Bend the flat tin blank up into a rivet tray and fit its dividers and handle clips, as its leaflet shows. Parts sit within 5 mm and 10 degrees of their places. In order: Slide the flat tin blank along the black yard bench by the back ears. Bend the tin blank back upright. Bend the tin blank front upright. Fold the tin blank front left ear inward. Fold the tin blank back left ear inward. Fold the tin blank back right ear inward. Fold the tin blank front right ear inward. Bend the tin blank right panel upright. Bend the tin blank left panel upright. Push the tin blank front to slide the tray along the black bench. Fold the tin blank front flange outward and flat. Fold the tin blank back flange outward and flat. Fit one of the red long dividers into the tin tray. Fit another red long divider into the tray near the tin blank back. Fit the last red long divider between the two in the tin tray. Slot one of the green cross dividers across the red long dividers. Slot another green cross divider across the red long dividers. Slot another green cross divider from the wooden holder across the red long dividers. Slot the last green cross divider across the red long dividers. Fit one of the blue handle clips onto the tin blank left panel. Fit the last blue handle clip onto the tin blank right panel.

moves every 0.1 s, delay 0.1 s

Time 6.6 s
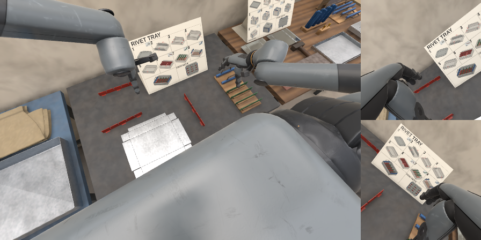C565 R559635369501600500450500587096t517487622i529606624m506607625r482607621e620545285 L456612346499600499551500414096t517513622i529394624m506393625r482393621e420508276

hold
B500500503
B500500512
B500500525
R498500500 L498500499 B500500538
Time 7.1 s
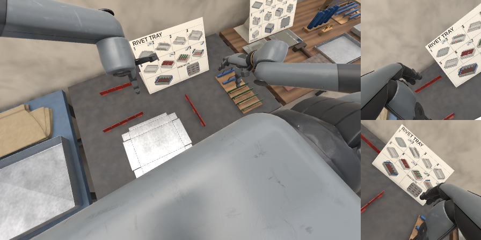C565 R559635369501600500450500586096t517487622i529606624m506607625r482607621e619545285 L456612346499600499551500414096t517513622i529394624m506393625r482393621e419508276

B500500548
B500500557
R498499500 B500500565
B500500571
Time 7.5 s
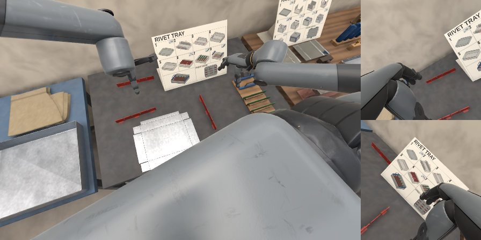C565 R559635370501600500450500586096t517487622i529606624m506607625r482607621e621545282 L455612346499600499551500414096t517513622i529394624m506393625r482393621e421508278

B500500575
L499500499 B500500577
B500500579
B500500578
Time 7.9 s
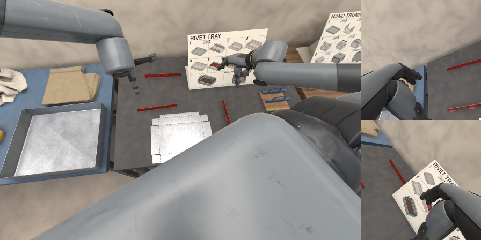C565 R559635370501600500450500586096t517487622i529606624m506607625r482607621e619545285 L455612346499600499551500414096t517513622i529394624m506393625r482393621e419508275

B500500574
B500500569
B500500562
B500500554
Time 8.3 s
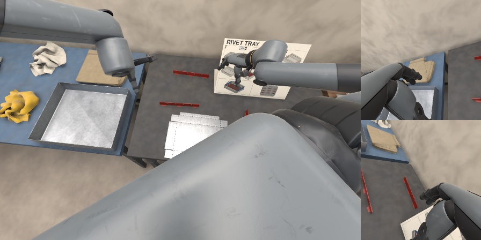C565 R559635370501600500450501586096t517487622i529606623m506607625r482607621e620545285 L455613346500600499550500414096t517513622i529394624m506393625r482393621e420508275

L501499500 B500500543
R501500500 B500500532
R502500500 L502499501 B500500520
R502500499
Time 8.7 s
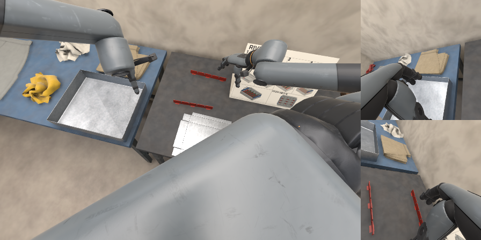C565 R559635370501600500450501587096t517487622i529606623m506607625r482607621e620545285 L456612346500600500551500414096t517513622i529394624m506393625r482393621e420508275

R502500499 L502500500 B495500495
B487500482
B477501467
R504498496 L504498496 B467501454
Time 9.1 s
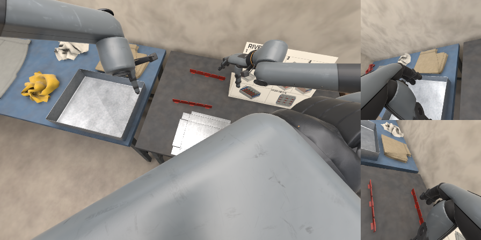C566 R560635369501600499450501586096t517487622i529606623m506607625r482607621e621545283 L456613345500600499550499414096t517513622i529394623m506393625r482393621e421508274

B459502445
R504498495 L505497496 B452503437
R502499497 B447504429
B444504427
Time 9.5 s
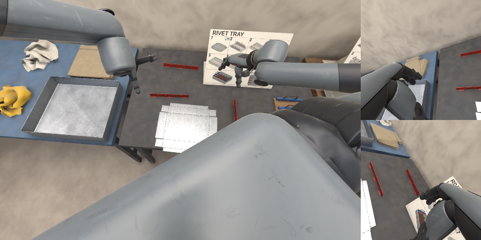C565 R560635369501600500450501587096t517487622i529606623m506607625r482607621e619545284 L456613346499600499550500414096t517513622i529394623m506393625r482393621e420508275

B443504427
B443504427
B445504428
B450503435
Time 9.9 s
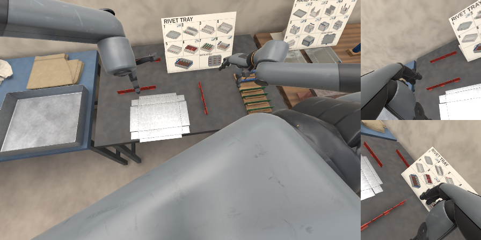C565 R560635369501600500450500586096t517487622i529606623m506607625r482607621e619545285 L456612346499600499551500414096t517513622i529394623m506393625r482393621e420508276

B456503444
B463502453
B472502464
R496500502 L495502502 B481501478
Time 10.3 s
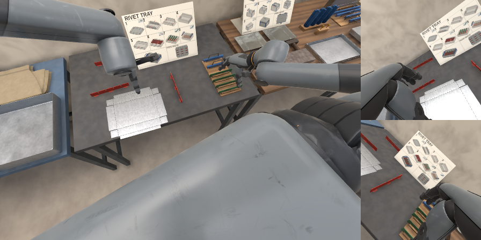C565 R559635370500600500450500586096t517487622i529606623m506607625r482607621e618545288 L456612346499600500551500414096t517513622i529394623m506393625r482393621e418508277

R496501503 B491501491
R496501503 L496502502
R496501503
hold
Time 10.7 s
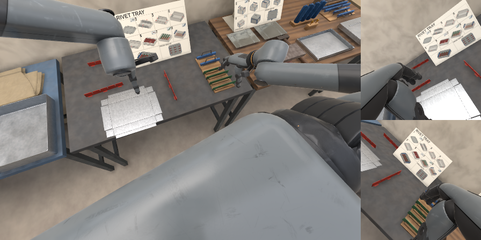C565 R559635369501600500450500586096t517487622i529606623m506607625r482607621e620545285 L456613346499600500551500414096t517513622i529394623m506393625r482393621e420508276

hold
L502498498
hold
hold
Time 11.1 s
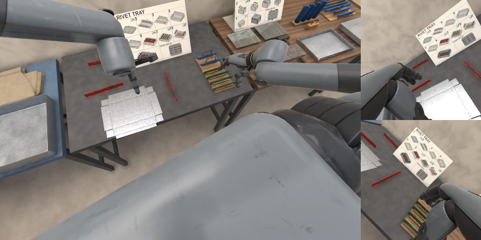C565 R559635370501600500450500586096t517487622i529606623m506607625r482607621e619545285 L456612346499600500550500414096t517513622i529394623m506393625r482393621e419508276

hold
hold
B500500500
R500502499 L501502499
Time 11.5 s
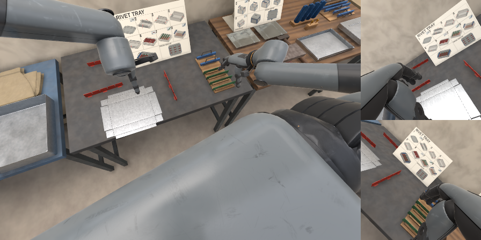C565 R559635369501600500450501587096t517487622i529606623m506607625r482607621e620545285 L456612346499600499551500414096t517513622i529394623m506393625r482393621e420508275

R501508499e500508500 L501507499e500508500
R501515500e500515500 L500515500e500516499
R499521500e500521500 L499521500e500522499
R499525501e500525500 L499525501e500524501
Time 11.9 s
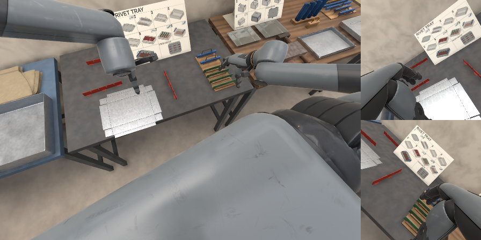C565 R559635370501600500450500586096t517487622i529606623m506607625r482607621e619545285 L456612346499600499551500414096t517513622i529394623m506393625r482393621e420508276

R500526500e500526500 L500526500e501524502
R500525500e500524500 L500525500e501523502
R500520499e500521500 L500521499e500521500
R500520499e500520500 L500520499e500521500
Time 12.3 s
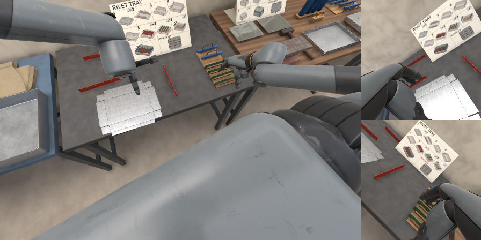C565 R559636370501600500450500587096t517487622i529606623m506607625r482607621e619546285 L456614346499600499551500414096t517513622i529394623m506393625r482393621e420509276

R499521499e500521500 L500520500e500521500
R499520501e500521500 L500520500e500521500
R500520500e500521500 L500521500e500521500
R500520500e500520500 L500521500e500521500
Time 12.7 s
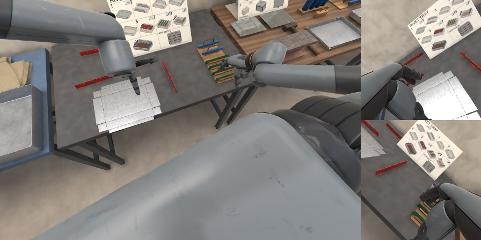C565 R559636369501600500450500587096t517487622i529606623m506607625r482607621e620546285 L456614346499600499551500414096t517513622i529394623m506393625r482393621e420509276

R500521500e500521500 L500521500e500521500
R500521500e500521500 L500520500e500521500
R500518500e500519499 L500518499e499519499
R500512500e501514499 L500513499e499516497
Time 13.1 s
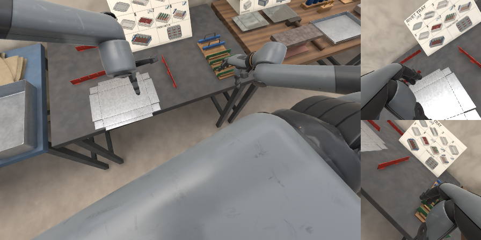C565 R559636370501600500450500587096t517487622i529606623m506607625r482607621e619546285 L456614346499600499551500414096t517513622i529394623m506393625r482393621e420509276

R500506499
L500501500
hold
R500500500
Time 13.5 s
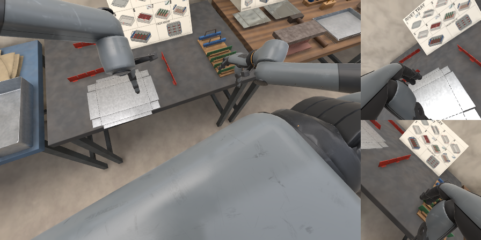C565 R559635369501600500450500586096t517487622i529606623m506607625r482607621e620545285 L456612346499600499550500414096t517513622i529394623m506393625r482393621e420508276

hold
hold
L501501499500500499500
L505502498500498496500
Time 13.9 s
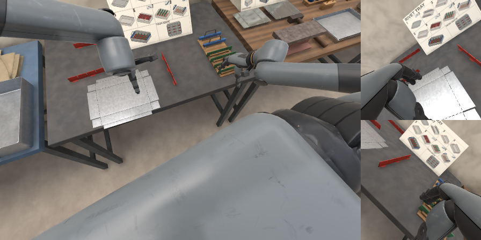C565 R559635369501600500450500587096t517487622i529606623m506607625r482607621e620545285 L456612346500600499551500414096t517513622i529394623m506393625r482393621e420508275

L510504497499496492500
L517506495498493487500e497505501
L523506495497490481500e497506501
L529505495496487477500e494509500
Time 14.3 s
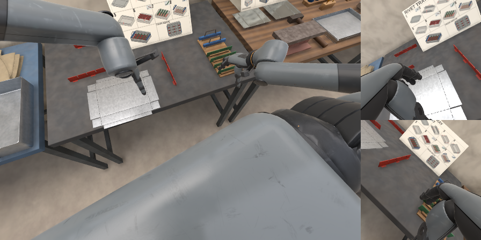C565 R559635369501600500450500586096t517487622i529606623m506607625r482607621e620545285 L464615344519598498558487419096t517513622i529394623m506393625r482393621e418511276

L535503495496484472500e491513500
L539499497495480468500e490515500
L540494501493476464500e489518500
L541487507492472461500e488519499
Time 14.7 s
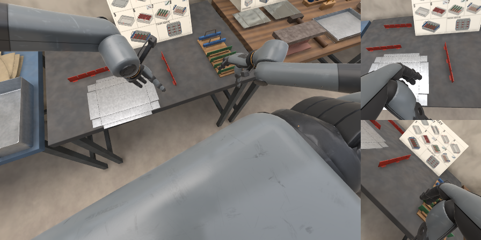C565 R559635369501600500450500586096t517487622i529606623m506607625r482607621e620545285 L482614343561579503565452441096t517513622i529394623m506393625r482393621e414517276

L538480514491468458500e487521498
L531474521490465455500e487523497
L521469529489461453500e485525495
L507466537487457451500e485526494
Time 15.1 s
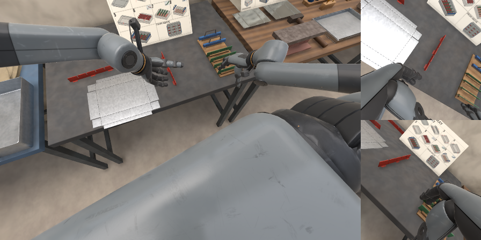C565 R559635369501600500450500587096t517487622i529606623m506607625r482607621e620545285 L496601353588531536539410480096t517513622i529394623m506393625r482393621e409526275

L491467543484454449500e486527493
L475471547482451448500
L461476546479449445500
L453483539475448439500
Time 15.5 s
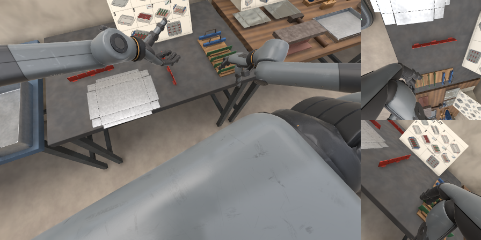C565 R559634369501600500450500587096t517487622i529606623m506607625r482607621e620545285 L486586375547491588465407510096t517513622i529394623m506393625r482393621e404537272

L449491528472448432500
L448498516469448426500
L448503506471451428500
L446505498477457437500e492550472
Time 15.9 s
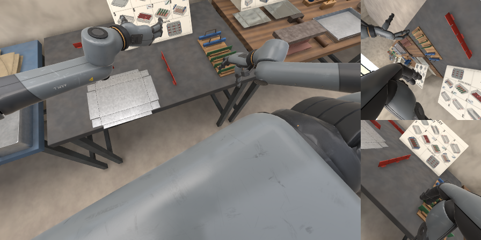C565 R559634369501600500450500587096t517487622i529606623m506607625r482607621e620545285 L462586383476526594403486479096t517513622i529394623m506393625r482393621e399554264

L441505493483463450500e494551468
L436508488487468461500e497547466
L433512483489471468500e499541466
L432517477489473472500e500537465
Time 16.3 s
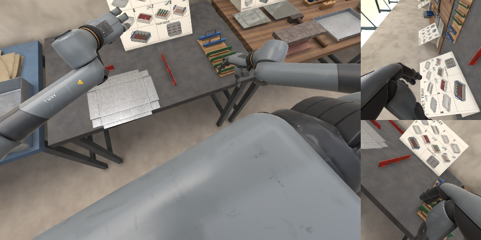C565 R559635369501600500450500586096t517487622i529606623m506607625r482607621e620545285 L434592378464565567432531434096t517513622i529394623m506393625r482393621e397574250

L434521471488474474500e502533464
L438523465488476476500e503529465
L443524461489478478500e504525465
L448525459489480480500e505521466
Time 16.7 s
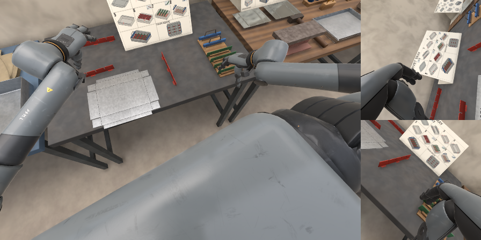C565 R559635369501600500450500587096t517487622i529606623m506607625r482607621e620545285 L408602362473586542473536411096t517513622i529394623m506393625r482393621e397586235

L454523459490483483500e506517469
L461521460491485485500e505514472
L467519462492487487500e505512475
L473515466493489489500e505509478
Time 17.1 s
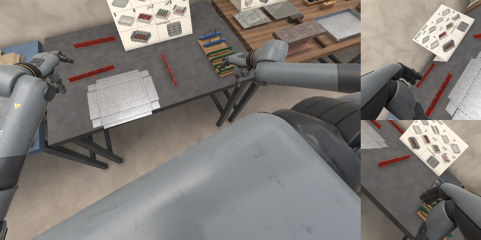C565 R559635369501600500450500587096t517487622i529606623m506607625r482607621e620545285 L391612344488596526502526404096t517513622i529394623m506393625r482393621e400593222

R500500500 L478512471494491491500e504506482
L483510476495493493500e503504486
L488507483497495495500e502503490
L493504489498496497500e502502494
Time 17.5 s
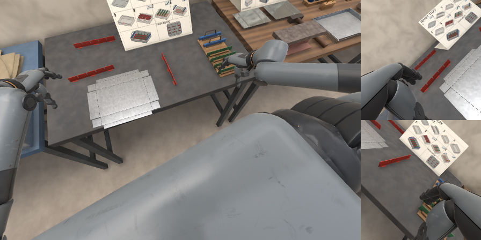C565 R559635370501600500450500586096t517487622i529606623m506607625r482607621e620545285 L384616334496598518515519403096t517513622i529394623m506393625r482393621e401595216

L497502495
hold
hold
hold
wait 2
